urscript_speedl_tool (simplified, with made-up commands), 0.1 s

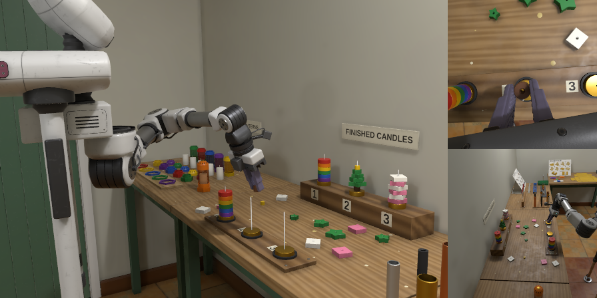R 87 319 1218, 30 93 22, 58 0 -82, 21. Base. Camera 483, -1 17 99, 100 3 0

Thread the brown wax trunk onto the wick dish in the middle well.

speedl(in_tool([-0.062, -0.016, -0.005, 0.00, 0.00, 0.00]), a=5)
rq_move(221)
set_base([0.000, 0.000, 0.00])
